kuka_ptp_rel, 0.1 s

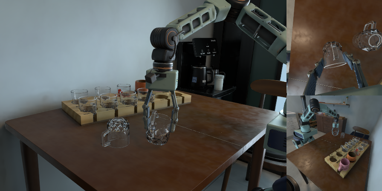R joints 13 54 75 108 124 -66 -35, 388 302 73, -2 4 -100, 88 47 0, 74. Torso joints 240. Camera -81 898 373, 65 -71 -26, -73 -68 2

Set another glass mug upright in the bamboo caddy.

PTP_REL {A1 0.18, A2 -1.75, A3 0.65, A4 -1.11, A5 0.22, A6 -3.24, A7 -2.65}
GRIP(62.7)
